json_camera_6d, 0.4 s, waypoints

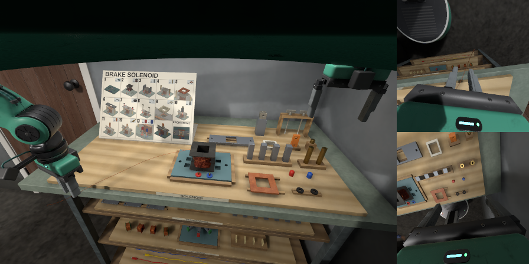R 354 -46 462, 0 86 50, 98 10 -18, 110. L -355 162 504, -1 86 51, -90 -23 37, 26. Base. Camera 448, 0 -86 -50
{"right": {"position": [0.354, -0.046, 0.462], "rotation": [0.205, -0.491, 0.846, 0.979, 0.103, -0.177], "gripper": 0.110}, "left": {"position": [-0.355, 0.162, 0.504], "rotation": [-0.434, 0.457, -0.776, -0.901, -0.227, 0.370], "gripper": 0.026}, "base": [0.000, 0.000, 0.000]}

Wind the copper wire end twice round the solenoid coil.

{"right": {"position": [0.354, -0.046, 0.462], "rotation": [0.205, -0.492, 0.846, 0.979, 0.104, -0.177], "gripper": 0.110}, "left": {"position": [-0.359, 0.187, 0.529], "rotation": [-0.519, 0.433, -0.737, -0.855, -0.267, 0.444], "gripper": 0.026}, "base": [0.000, 0.000, 0.000]}
